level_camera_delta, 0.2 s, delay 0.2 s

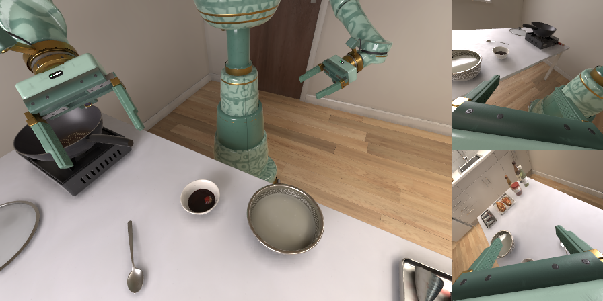R -208 207 234, 46 64 -61, -87 17 -47, 110. L 261 362 634, -89 42 -18, -19 2 98, 110. Camera 621, -5 72 70, 100 6 0

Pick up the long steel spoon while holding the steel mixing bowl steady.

R471499505496484521500 L500500500
